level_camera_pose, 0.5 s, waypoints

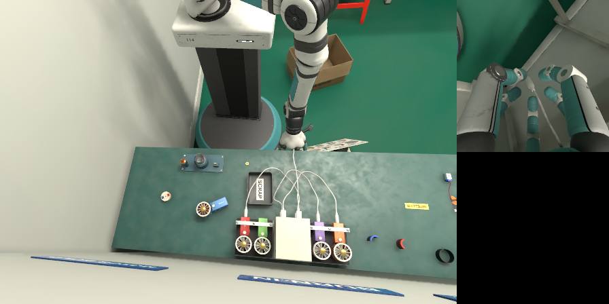R 151 1023 385, 1 90 -44, -33 -41 -85, 40, tips 0 -28 147, 26 -8 147, 16 22 147, -16 22 147, -27 -9 146. Base. Camera 1681, -12 92 38, 99 13 0
R538756346501590456467459415040t500500500i500500500m500500500r500500500l500500500 B500500500

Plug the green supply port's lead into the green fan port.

R537756346500590456467459415020t500510500i489504500m494491500r506491500l509503500
